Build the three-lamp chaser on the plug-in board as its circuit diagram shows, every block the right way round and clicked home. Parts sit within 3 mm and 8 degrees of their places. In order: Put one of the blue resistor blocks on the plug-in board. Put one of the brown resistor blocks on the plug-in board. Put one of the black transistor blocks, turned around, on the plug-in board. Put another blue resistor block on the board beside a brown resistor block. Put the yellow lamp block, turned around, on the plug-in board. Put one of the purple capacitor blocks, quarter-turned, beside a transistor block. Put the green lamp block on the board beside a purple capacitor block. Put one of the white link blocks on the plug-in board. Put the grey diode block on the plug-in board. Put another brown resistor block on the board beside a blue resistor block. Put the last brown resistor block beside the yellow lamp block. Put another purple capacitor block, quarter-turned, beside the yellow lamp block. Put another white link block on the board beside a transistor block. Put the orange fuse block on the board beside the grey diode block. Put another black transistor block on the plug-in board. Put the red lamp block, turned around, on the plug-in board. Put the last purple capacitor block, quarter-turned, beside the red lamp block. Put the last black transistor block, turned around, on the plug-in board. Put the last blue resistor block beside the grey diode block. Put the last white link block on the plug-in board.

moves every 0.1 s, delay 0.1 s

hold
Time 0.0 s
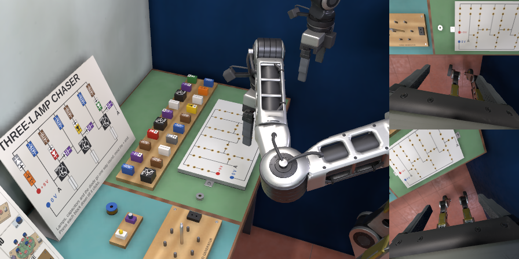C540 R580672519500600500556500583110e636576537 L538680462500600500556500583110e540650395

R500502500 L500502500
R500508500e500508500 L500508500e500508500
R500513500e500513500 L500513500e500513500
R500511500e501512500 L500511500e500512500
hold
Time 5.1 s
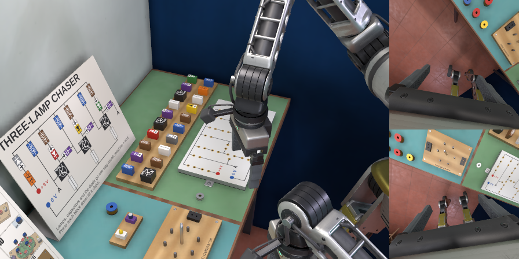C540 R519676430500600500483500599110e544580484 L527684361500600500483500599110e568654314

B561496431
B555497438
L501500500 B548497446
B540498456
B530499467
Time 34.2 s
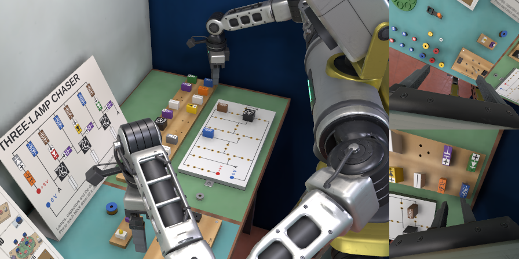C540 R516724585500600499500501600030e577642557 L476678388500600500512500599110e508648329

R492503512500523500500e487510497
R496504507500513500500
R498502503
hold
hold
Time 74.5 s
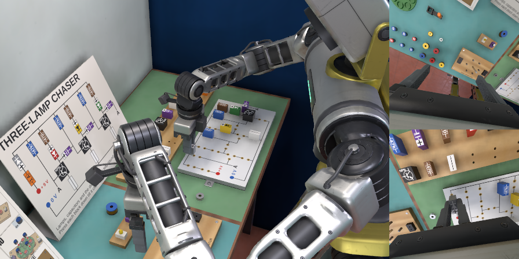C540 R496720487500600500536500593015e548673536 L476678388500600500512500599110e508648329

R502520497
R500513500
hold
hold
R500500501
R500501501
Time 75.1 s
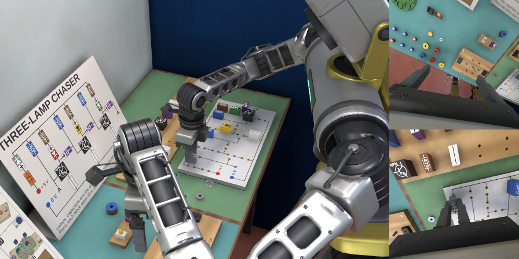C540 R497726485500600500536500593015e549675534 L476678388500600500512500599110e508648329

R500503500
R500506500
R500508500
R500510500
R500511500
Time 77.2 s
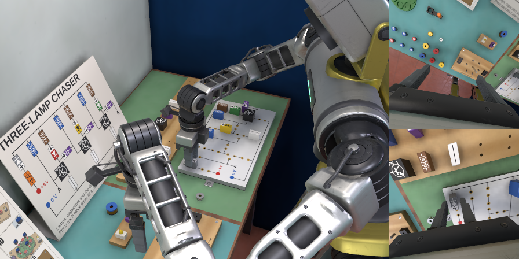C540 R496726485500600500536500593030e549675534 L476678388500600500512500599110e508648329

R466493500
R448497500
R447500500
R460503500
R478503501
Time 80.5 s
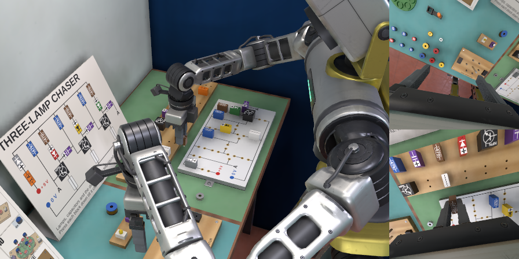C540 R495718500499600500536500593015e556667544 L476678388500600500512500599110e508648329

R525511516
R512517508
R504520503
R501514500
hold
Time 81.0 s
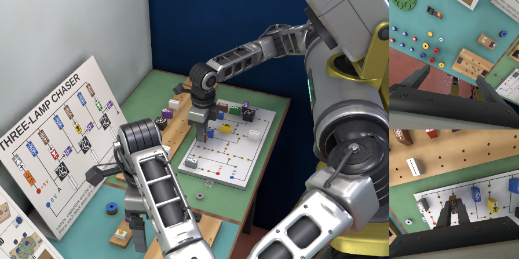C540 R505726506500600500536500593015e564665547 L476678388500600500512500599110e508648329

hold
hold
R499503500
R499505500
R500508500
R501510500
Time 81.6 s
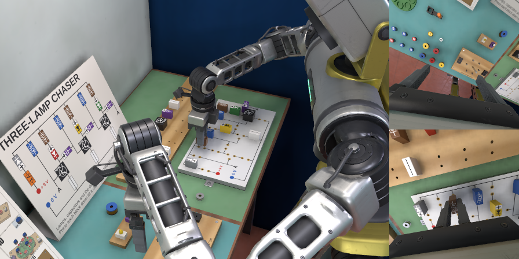C540 R505728506500600500536500593015e564666547 L476678388500600500512500599110e508648329

R500512500
R500511500
R500507500
hold
R500502500
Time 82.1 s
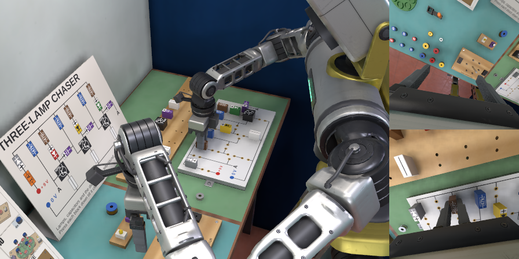C540 R505731506500600500536500593015e564667546 L476678388500600500512500599110e508648329

R500500500
R500499500
hold
hold
R500499500500500500515
hold
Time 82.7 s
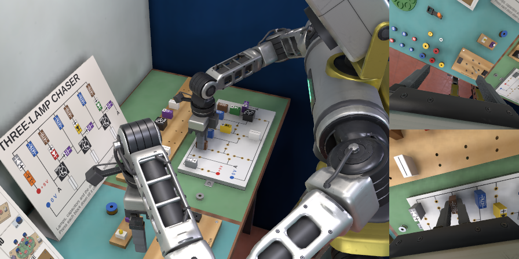C540 R505731506500600500536500593015e564667546 L476678388500600500512500599110e508648329

hold
hold
R500494500
R500484500
R495480500
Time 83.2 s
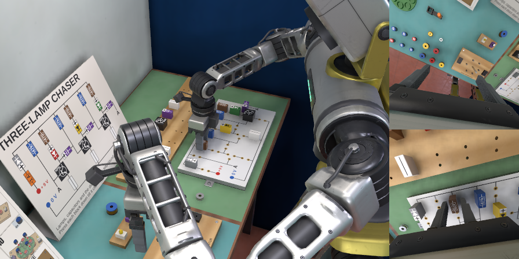C540 R505729505500600500536500593030e564666547 L476678388500600500512500599110e508648329

R487486499
R475493499
R462498499
R449500498
R439500497
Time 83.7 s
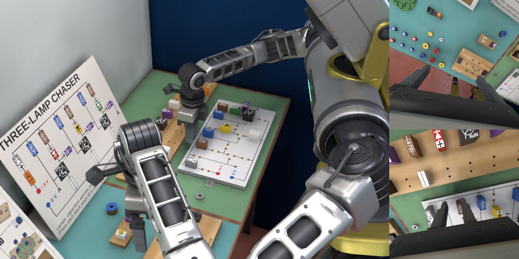C540 R492724505500600500536500593030e552669541 L476678388500600500512500599110e508648329

R438499497
R445500498
R458501499
R472503499
R484503500
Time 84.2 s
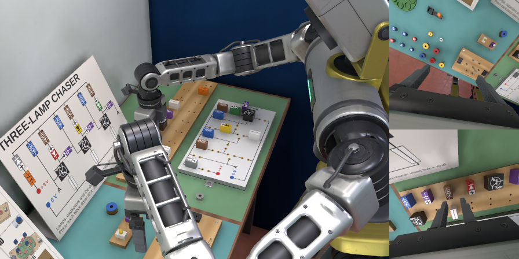C540 R466724505501600500536500593030e534669528 L476678388500600500512500599110e508648329

hold
hold
R500501500
hold
hold
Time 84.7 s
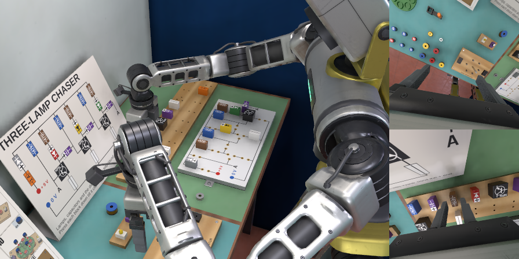C540 R462725505500600500536500593030e531669526 L476678388500600500512500599110e508648329

hold
R500509500
R500518500
R500518500
R500511500
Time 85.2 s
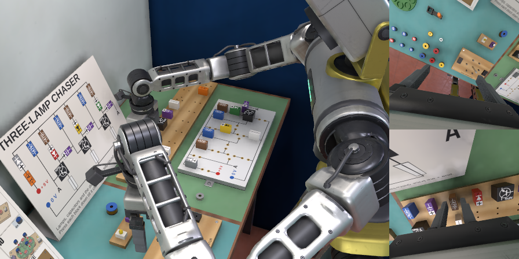C540 R462730505500600500536500593030e531670524 L476678388500600500512500599110e508648329

R500505500
hold
hold
R500500500500500500470
hold
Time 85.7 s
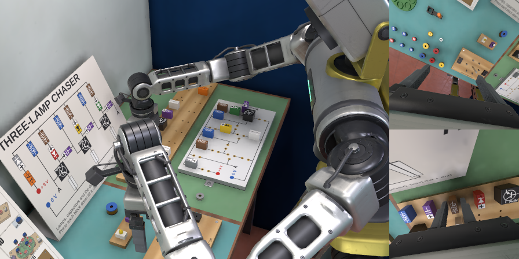C540 R462732505500600500536500593028e531671524 L476678388500600500512500599110e508648329

hold
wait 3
R500493500e499495504
R500486500
R500479500
R501476500
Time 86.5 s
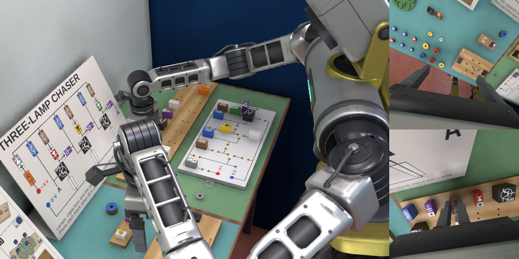C540 R462729505500600500536500593015e531669525 L476678388500600500512500599110e508648329

R507477503
R516482508
R530490515
R541496520
R551500525
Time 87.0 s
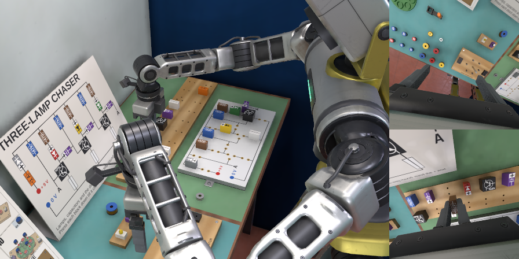C540 R471719509500600500536500593015e541667536 L476678388500600500512500599110e508648329

R557501528
R560501530
R560500529e555466535
R553500526
R545501521
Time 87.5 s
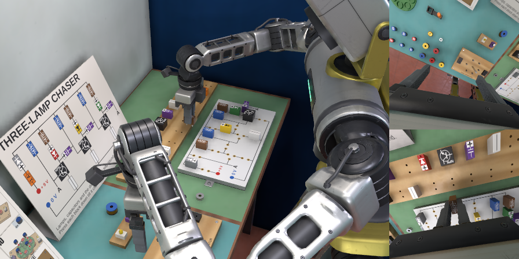C540 R502719523500600500536500593015e569654554 L476678388500600500512500599110e508649329

R531505515
R520510510
R509517505
R503519502
R500514500
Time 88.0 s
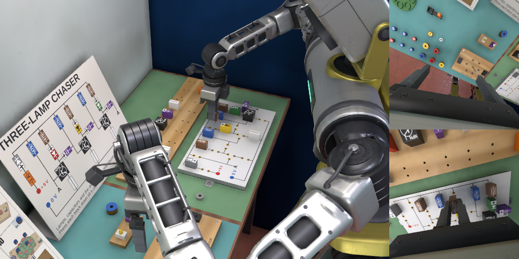C540 R514724529500600500536500593015e576647556 L476678388500600500512500599110e508648329

hold
hold
hold
R500502500
R500505500
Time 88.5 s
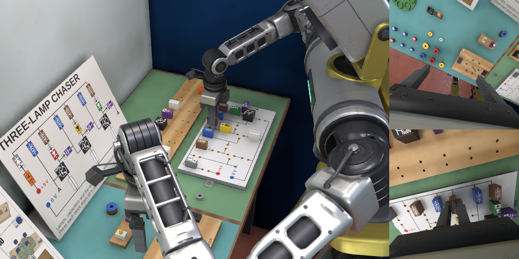C540 R514726529500600500536500593015e576648556 L476678388500600500512500599110e508648329

R500509500
R500511500
R500511500
R500510500
R500507500
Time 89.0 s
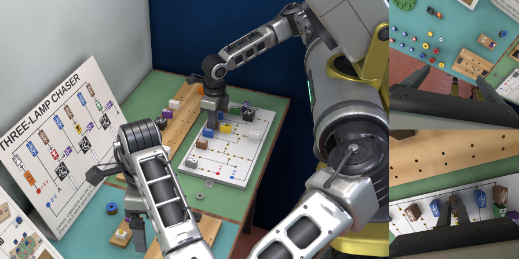C540 R514731529500600500536500593015e576651555 L476678388500600500512500599110e508648329

hold
R500502500
R500500500
R500499500
hold
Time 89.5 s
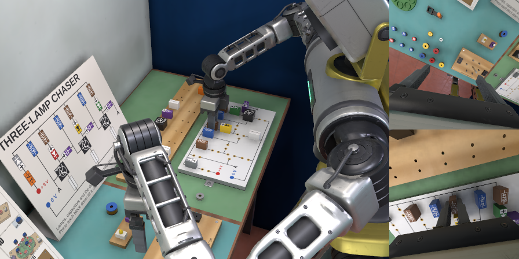C540 R514731529500600500536500593015e576651555 L476678388500600500512500599110e508649329

hold
R500499500500500501515
hold
hold
hold
R500494500
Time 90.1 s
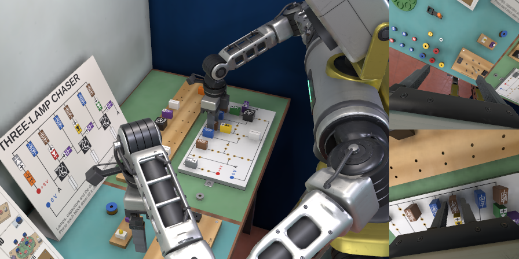C540 R514731529500600500536500593030e576650555 L476678388500600500512500599110e508648329

R500484500
R496480502
R489486504
R478493508
R466498513
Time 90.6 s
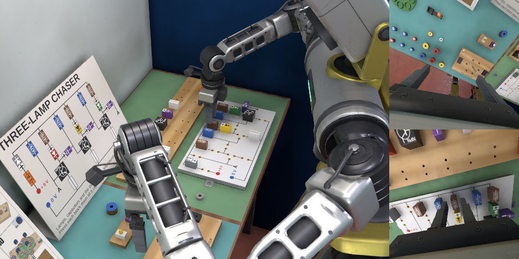C540 R511724530500600500536500593030e576648556 L476678388500600500512500599110e508648329

R456500518
R448500520
R448500520
R453500518
R464501514501500500500
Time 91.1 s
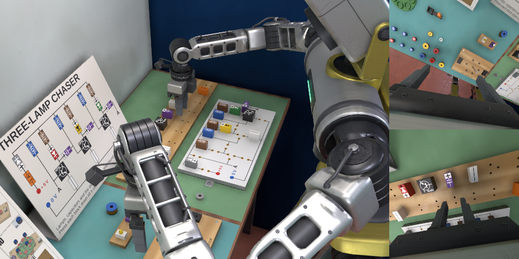C540 R484724541500600499536501593030e556662547 L476678388500600500512500599110e508648329

R475503509
R486504506
hold
hold
hold
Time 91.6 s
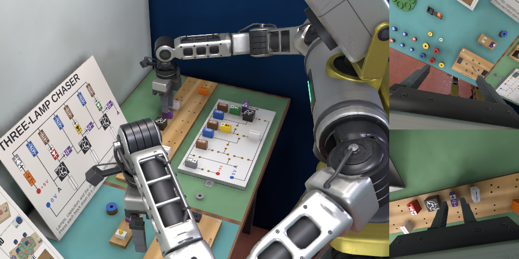C540 R477725544500600500536500593030e549663544 L476678388500600500512500599110e508648329

R499510500
R499518500
R500518500
R500511500
R500505500
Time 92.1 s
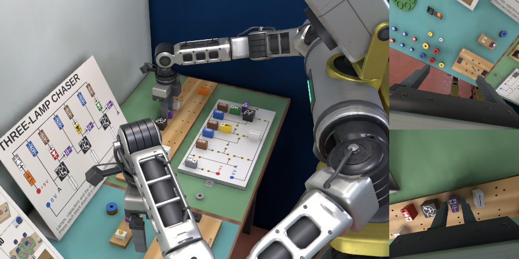C540 R477731544500600500536500593030e548665542 L476678388500600500512500599110e508648329

hold
hold
R500500500500500500470
hold
hold
hold
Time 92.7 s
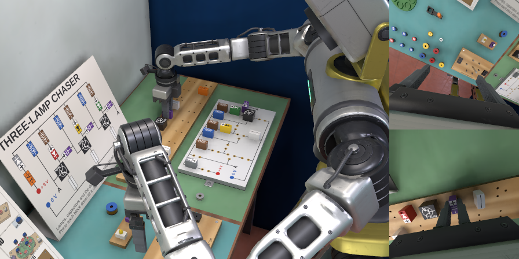C540 R477732544500600500536500593015e548665542 L476678388500600500512500599110e508648329

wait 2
R500493500
R500486500
R500479500
R501476500500499500500
R508477498500493500500
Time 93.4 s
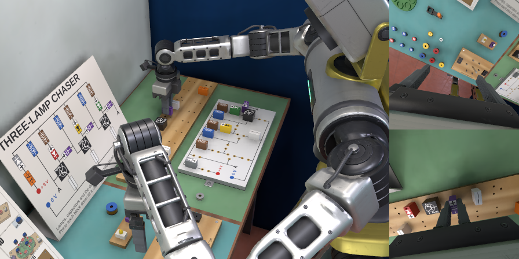C540 R477725544500600500536500593015e549663544 L476678388500600500512500599110e508648329

R518481496500486500500
R532490493500475500500e529484519
R544497490499465499500
R556501488499455499500
R563501486500449499500
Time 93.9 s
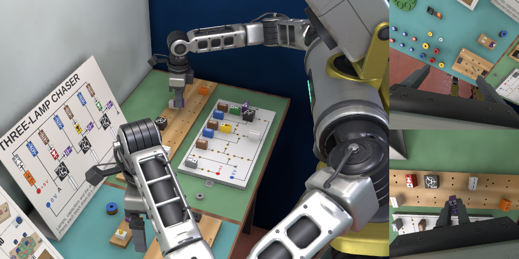C540 R492719540500600500494500600015e566653553 L476678388500600500512500599110e508648329

R567500485500447500500
R566500484499447499500
R559500486499453499500
R549501488499461499500
R535505492500472500500
